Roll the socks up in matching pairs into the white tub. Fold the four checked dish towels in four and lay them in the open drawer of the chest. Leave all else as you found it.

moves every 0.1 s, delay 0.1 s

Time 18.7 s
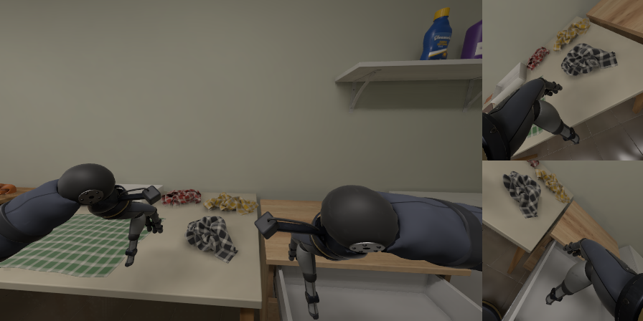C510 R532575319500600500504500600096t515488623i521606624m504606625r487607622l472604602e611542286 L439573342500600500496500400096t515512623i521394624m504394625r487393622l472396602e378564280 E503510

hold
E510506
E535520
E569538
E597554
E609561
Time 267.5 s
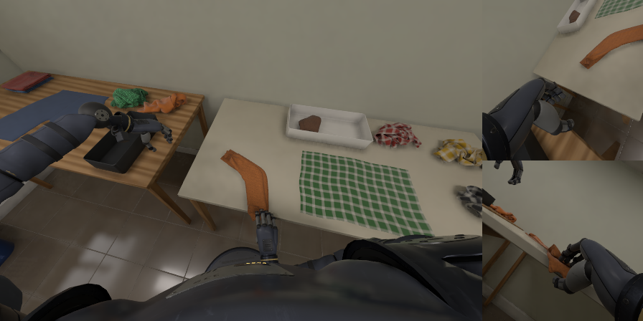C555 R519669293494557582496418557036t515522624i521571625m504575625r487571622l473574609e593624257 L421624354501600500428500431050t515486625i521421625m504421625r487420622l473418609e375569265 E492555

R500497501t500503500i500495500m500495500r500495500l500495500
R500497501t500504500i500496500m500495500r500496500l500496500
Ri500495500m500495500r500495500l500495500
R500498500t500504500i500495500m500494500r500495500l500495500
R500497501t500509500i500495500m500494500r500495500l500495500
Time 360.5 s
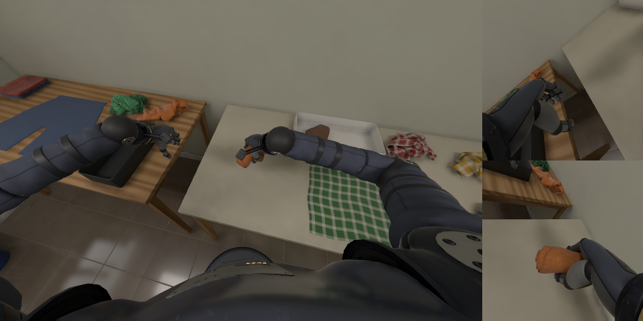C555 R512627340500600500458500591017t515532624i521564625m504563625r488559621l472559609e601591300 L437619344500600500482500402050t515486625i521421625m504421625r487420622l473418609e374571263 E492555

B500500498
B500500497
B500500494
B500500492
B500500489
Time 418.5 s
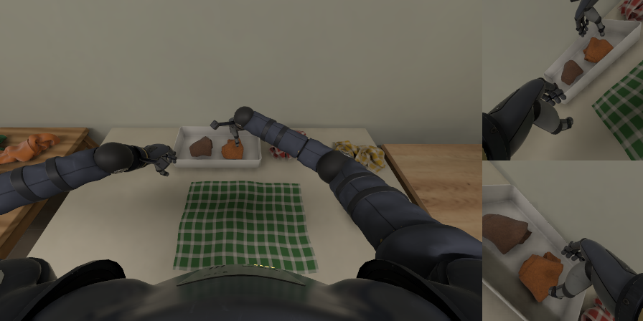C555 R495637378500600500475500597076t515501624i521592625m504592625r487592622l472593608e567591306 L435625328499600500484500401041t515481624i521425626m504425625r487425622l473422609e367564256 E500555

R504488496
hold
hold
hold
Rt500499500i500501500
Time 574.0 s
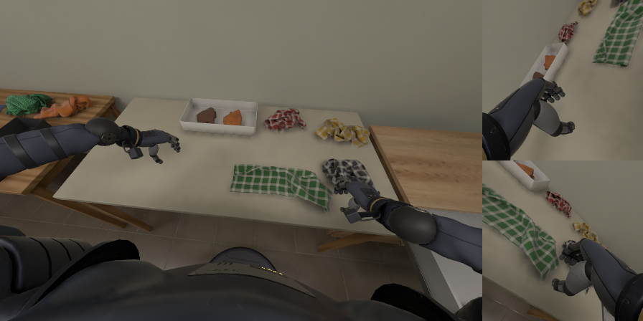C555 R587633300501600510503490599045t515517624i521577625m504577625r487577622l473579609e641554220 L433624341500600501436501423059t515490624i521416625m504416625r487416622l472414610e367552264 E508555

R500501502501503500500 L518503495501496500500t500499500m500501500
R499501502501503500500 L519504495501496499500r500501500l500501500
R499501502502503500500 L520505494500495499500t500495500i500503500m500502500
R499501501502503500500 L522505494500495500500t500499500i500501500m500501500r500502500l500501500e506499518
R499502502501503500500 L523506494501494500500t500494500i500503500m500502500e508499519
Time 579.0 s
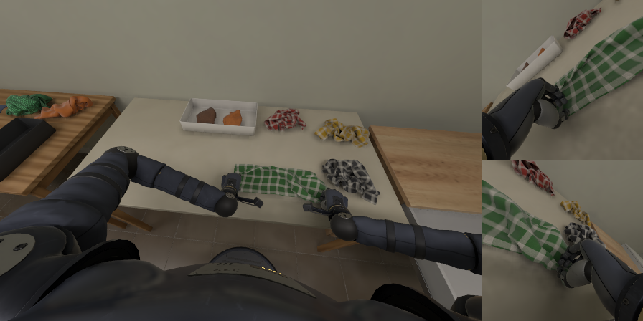C555 R586662309509598518540479589000t517546619i521560623m504563624r487564622l473565609e634578247 L497663326502598521492521403016t515465623i521436625m504434625r487436622l472434609e420592309 E508555

R500501501505500498500t503519489i500484494m500493498r500497500l500497500 L500501502506500500500t500500502i500502501m500504501r500504500l500504500
R501500501506500497500i500482493r500496500l500496500 L500500501506500500500t499508504i500498502m500503501
R501500501507500497500t503516492i500481493m500496499 L500500501507500499500t498510505i500499502m500502502r500503500l500503500
R500500501507500497500t503515492m500496499r500497500l500497500 L500500500507500499500t499503501m500502500r500503500l500503500
R500501500506500497500t503516491i498481493r500497500l500497500 L499501499507500499500t501493498i500504499m500502499r500504500l500504500
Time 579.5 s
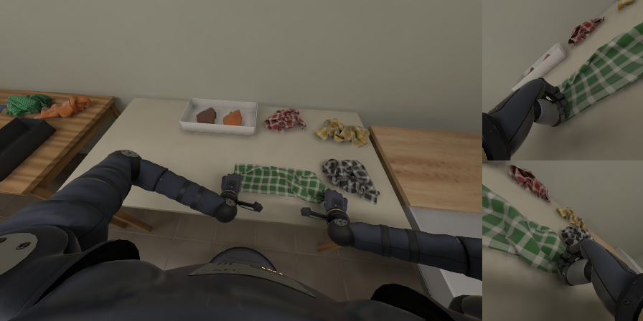C555 R587662310514595529539468587000t516555616i522557623m504555622r487559622l473561609e633581246 L497663327503595532492532406007t515462624i521440625m504440626r487441622l472439609e421594308 E508555

R499501499506500497500t504516491i498484494m500495499r500497500l500497500 L499502500507500499500t500501500i500503500m500504500r500501500l501501500e505505499
R499500500506500497500r500497500l500497500 L500501500507500500500t500495498i500503499m500502499r500503500l501503500
R500500500506500498500t504517490i498483493m501495498 L501500500507500500500t499502501i500501500m500502500r500504500l500504500
R500500499506500498500i497482492m501494498r500498500l500498500 L500500499507500499500t500500501i500504500m500505500r500506500l500505500
R500500499507500497500t505517489r500498500e497505503 L500500499507500499500i500503501m500504501r500506500l500505500
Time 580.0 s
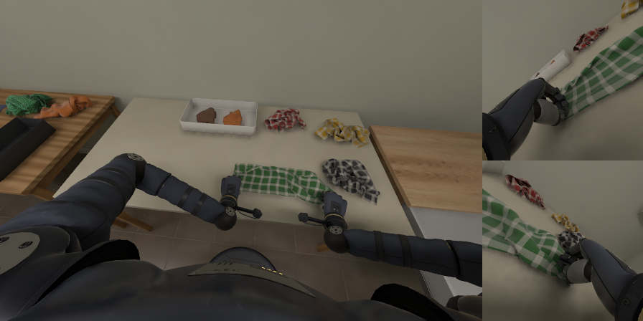C555 R587662310518590539537457582000t515556617i521557624m504555623r487555622l473557609e631584246 L497662327504590544492544411000t515459623i521444625m504443625r487446622l472445609e423597307 E508555

R499500499506500497500t505518489i500480492 L499501499506500499500t500498501i500504500m500505500r500506500l500505500
R500500500504500498500i502479491l500499500 Lt500497501i500505500m500505500l500504500
Ri500479491m501493497r500499500 L500500500501500500500t500496500i500506499m500505500
Rr500499500l500498500 Lt500495500m500505500
Rt502485509i500501502m501498502r500494500l500495500 Lt501490496i499508497m500503498
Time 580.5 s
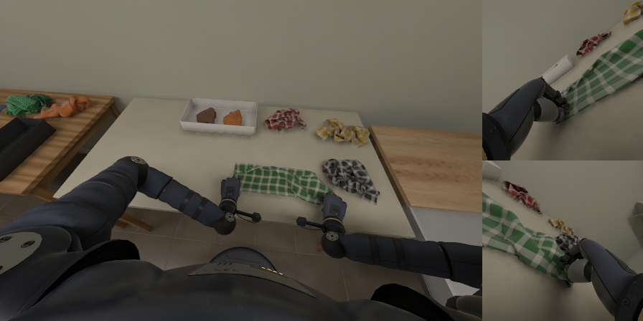C555 R587662310521586546535450579000t515559616i523551623m504554623r487553622l473555609e630587247 L497662327505586550493550414000t515458625i522448626m504451626r487453622l472451609e424599306 E508555

Ri498502503l500495500 Lt503474488i498516493m501507495
Rt500486508i498500502m500497501l500495500 Lt505461478i497523489m501511493
Rt501490506i498495500m500494500 Lt506460477i497524488
Ri498493499m500494500 Lt506463478
Rt501492504i498493498m501496499
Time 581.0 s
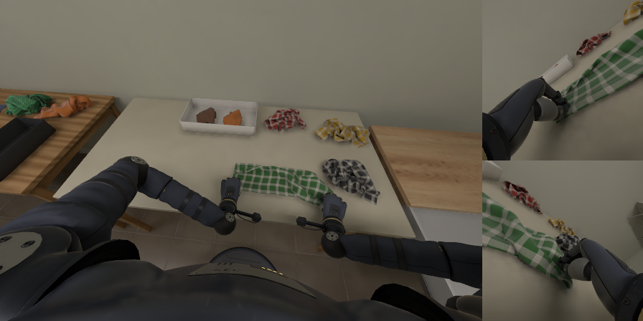C555 R587662310521586546535450579000t514556621i522555627m503552627r487548622l473549610e630587247 L497662327505586550493550414000t516453624i522447626m507451625r487453622l472451609e424599305 E508555

Rt503508497i498484495m502491496
Rt505522488i497477490m502487493
Rt506530480i495473487m502485491
hold
Rt506528481
Rt506527482
hold
hold
hold
hold
hold
Rm502487493
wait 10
R501500500497499501500 L500500500497500500500
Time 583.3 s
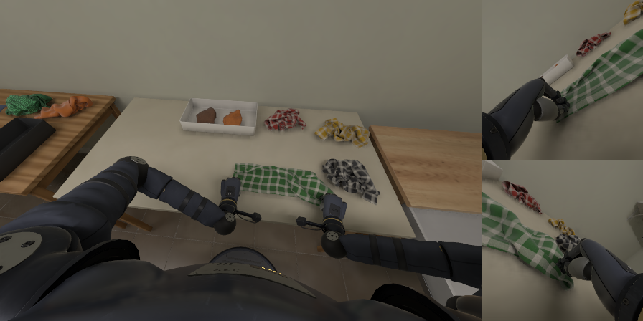C555 R587662310521586546535450579000t514559620i523551626m503549626r487547622l473549610e630587247 L497662327505586550493550414000t516453624i522447626m508451625r487453622l472451609e424599306 E508555

R501500501493498503500t506523485i496478489m502488493 L500499501493500501500i496525488
R501499502491498504500t504514492i496483492m501492495r500502500l499502500 L500499502490501501500t503474486i497518492m497507496r500497500l500498500
R501500502489497504500t503498500i498492497m501497498r500503500l499504500 L500499502488501501500t500492496i499505498m497501499r500495500l500496500
R501500503488497505500t502479504i500509501m501510501r500507500l499510500 L500500502487500502500t499510500i498493500m498492500r500490500l501493500
R502499503487497505500t501485504i498502500m501503500r500503500l500504500 L501500502486500502500t500508501i497498499m499495500r500495500l500495500e496487507
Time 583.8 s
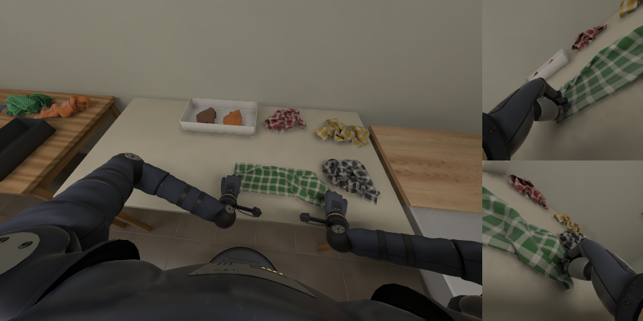C555 R587663310515593535534462586000t514558620i523550625m503548625r487549622l472550609e632582246 L497662327504592538491538408000t515452623i524448626m505451625r487451622l472449609e421596307 E508555

R501499502487496505500t501478505i500509501m500509501r500508500l501506500 L501500503486501501500t500512501i499493500m500491500r500492500l500493500
R501500502488496505500t501481506i499504500m500506501r500504500 L500500502487501501500t500507501i499498499m500495500r500496500
R500500502490497504500t501477506i500509501m500509501r500507500l500506500 L500500501489500501500t500509501i499496500m500494501r500495500l500494500
R501499502492498503500m500510501l500505500 L500500501492500501500t500508501m500497501r500497500
R500500501495499502500t501478507m500510502 L500501501495501501500t500507501i500498500
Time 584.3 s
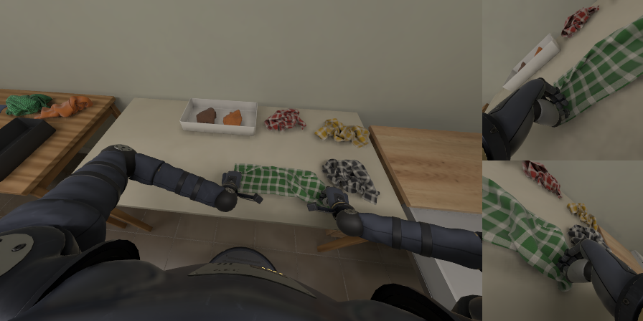C555 R587663311505599514531485594000t514556618i522551624m503550623r487557622l473559609e635575246 L497663327502599515490515402006t515463624i521442625m504441625r487441622l472440609e419590309 E508555

R500500500 Lt499506501
Rr500501500 L499501500500500500500
hold
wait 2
R500501500
hold
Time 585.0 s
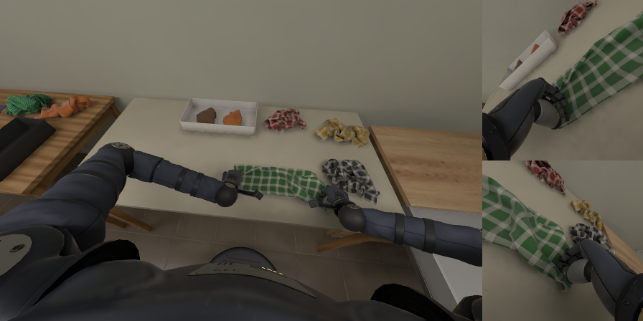C555 R587663311503599510531490595000t514555617i522552624m504552622r487561622l473563609e635574246 L497663328501599510489510401013t515468624i521440625m504440626r487439622l472438609e419589310 E508555

Lt500503501
R499500499 L497501498t500502501
R497500498500499500500 L494501497
R496501498 L491502496
R495501497500498500500 L490502496
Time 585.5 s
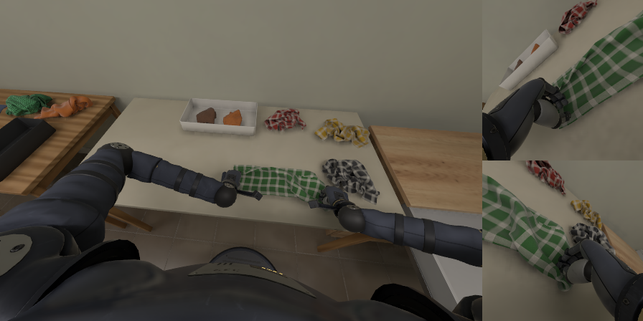C555 R587663310503599510530490595000t514555617i522552624m504552622r487561622l473563609e635574246 L496663327501599510489510401013t515468625i521440625m504440626r487439622l472438609e417589309 E508555

R495500497500498500500 L489502495t499502500
R495500496500498500500i499510502 L489502495
R495501496500498500500i499512502 L489502494
R495501496500498500500 L488502494
R494501496500498500500i499512503 L487502493
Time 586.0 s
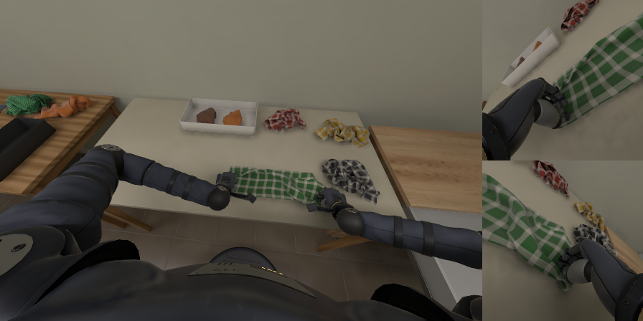C555 R584664309503599510527490596000t514555617i522553623m504553622r487561622l473563609e635575246 L491663325501599510489511401013t516467624i521440625m504440626r487439622l472438609e413588307 E508555

R494501495500498500500i499512503 L486502493t498502501
R493501494500497500500i498513504 L485503493
R493501493500497500500i498514504 L485503492500499500500
R492502493500497500500i497514503 L484503491
R492503493500497500500t500489503m501503501 L483503490
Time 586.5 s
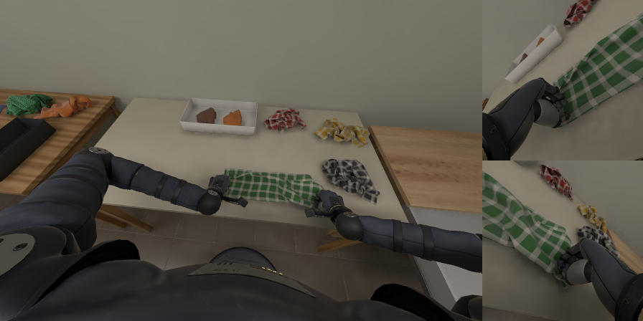C555 R581663306502599511522489597002t515543622i520562626m503557624r487561622l473563609e635575245 L484663321502599511490511401011t515465624i521440625m504440626r487439622l472438609e406588304 E508555

R491503492500497500500t500489502m501502501 L484503490t498504501
R491503491499497500500t500487503i500502500m501502501 L484503489t498505501
R491503491499497500500t500486503i501500500m500502501 L483503489
R492503490t501486503i502499500m500502501 L483503488t498506501
R491503489500499500500t501486503i502498500m500502501 L484503488
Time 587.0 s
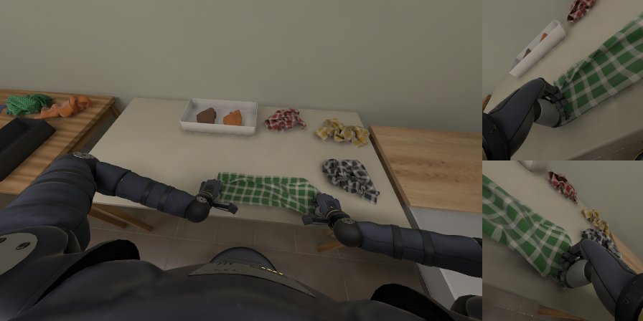C555 R576663302502599511517489598011t515538623i519567626m505560625r487561622l473563609e635577245 L476663316502599510490511401010t515465624i521440625m504440626r487439622l472438609e399587299 E508555

R491504490499499500500t501488503i501497500 L484503488t498506501
R492504490499498500500t501500500i500495498m500499499r500495500l499495500 L485503489t498506501
R492503489t501507499i500493498m500497499 L485503489t497507501
R492503489500499500500t501509498i500493498m500496499 L486503488
R493502491500499500500t500508498m500496499 L487503489
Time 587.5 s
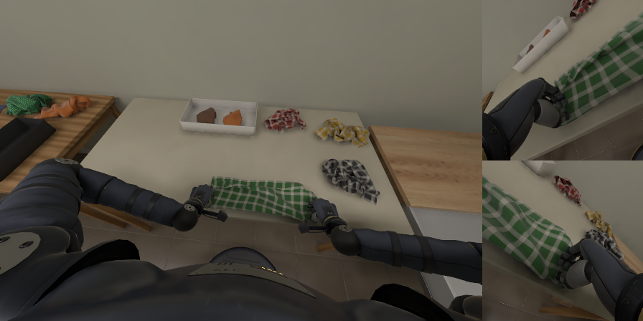C555 R571663297502599511514489598008t516537623i521561625m504560625r487558622l472559610e634579244 L469663310502599511490511401011t516466624i521440625m504440626r487439622l472438609e392585294 E508555

R493501492500499500500t499503499r500498500l500498500 L487503489
R493502493500499500500t499499500 L488503490
R493501493500499500500t499496501i500501500r500498500 L489503490
R494501493t499495502i500501501m500500501l500499500 L490503490
R495502493500499500500t499495502i500502501 L491503491t496506501
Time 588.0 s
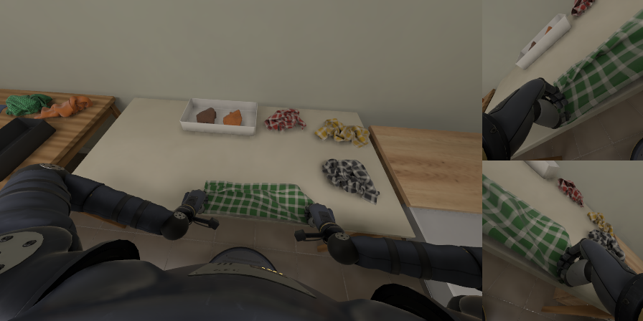C555 R567663292501599511512489599000t517543622i521557624m504556624r487554622l472556609e633581244 L462663304502599510490511401012t516467624i521440625m504440626r487439622l472438609e386584288 E508555

R495502493t499494502m500501501 L491503492
R496502493r500499500l500499500 L491503492
R496502494499499500500 L491503492
R497502496 L494502495
R499502498 Lt498502500
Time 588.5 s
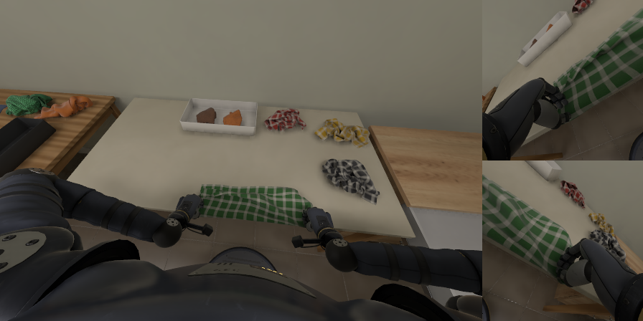C555 R564663289501599511511489599001t517542622i521558625m505557625r487553622l472555610e633583244 L459663300501599510490510401017t513471625i521440625m504440625r487439622l472438609e384583285 E508555

Lt502496500
Lt503495499
Lm499499500
Lt502497499
Rt498495502
R501502499 Lt501501500i500497500m500496500r500497500l500497500
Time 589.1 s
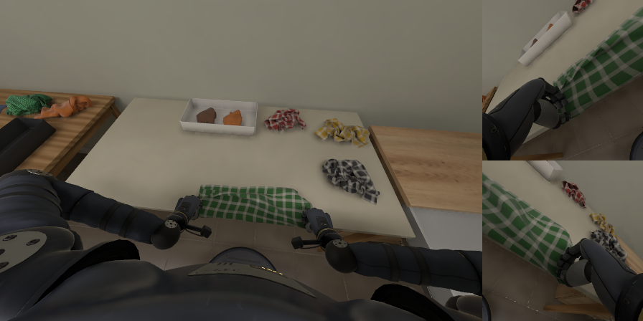C555 R564663289501599511510489599001t517541622i521558625m505557625r487553622l472555609e633583244 L458663300501599511490511401013t515467624i521440625m504440625r487439622l472438609e384583285 E508555

R500502497t498493502i500502501m499502501r500503500l500503500 L500501499t500502500
R500503496501500499500t499490502i500505501m499506501r500509500l500508500 L500501497501500500500t500505500i500495500m500493500r500495500l500494500
R500503496t499486501i500507500m500509500r500511500l500512500 L500500496i500496500m500493500l500496500
R501503495t499488502i500505500m500507500l500507500 L500500497501500500500t500506500i500494500m500491500r500495500l500495500
R500503496t499484501i500509500m500511500r500509500l500508500 L500501497m500493501r500496500
